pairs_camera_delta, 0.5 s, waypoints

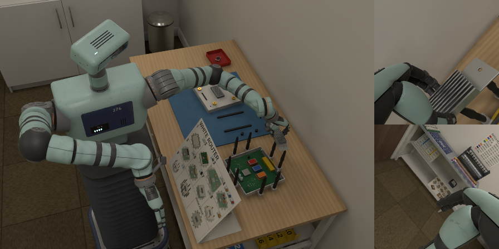R -97 280 1166, -2 67 74, 40 69 -61, 81, tips 13 -10 103, 18 89 104, 3 90 105. L 405 43 1621, -2 67 74, -98 14 -16, 38, tips 13 -13 104, 17 -64 105, 3 -64 105. Base. Camera 1405, 2 -67 -74

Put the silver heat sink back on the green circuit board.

R: position x=+0 y=+0 z=+0 | L: position x=-58 y=+57 z=-20 rotation rx=+0.1 ry=-6.1 rz=-6.4 grip=-15 thumb thumb_x=+2 thumb_y=-27 thumb_z=-7 index index_x=+0 index_y=+17 index_z=-4 middle middle_x=+0 middle_y=+10 middle_z=-3 | base forward=+0 left=+0 turn_left=+0.0
